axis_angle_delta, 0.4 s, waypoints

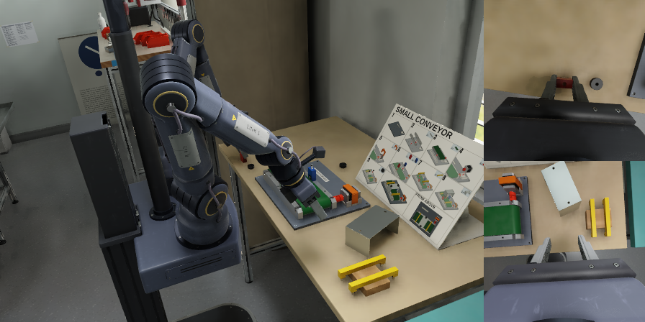R 341 -268 173, 47 0 -88, 0 -100 0, 54. L 351 379 38, 35 3 -93, 9 -100 0, 29. Base. Camera -58 -1027 789, 24 85 -47, 94 -33 -11

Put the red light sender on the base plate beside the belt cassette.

right position: 0.0 0.0 0.0
left position: 0.3 -4.2 4.9; rotation: -0.03 -0.13 -0.99 0.7; gripper: 0.0
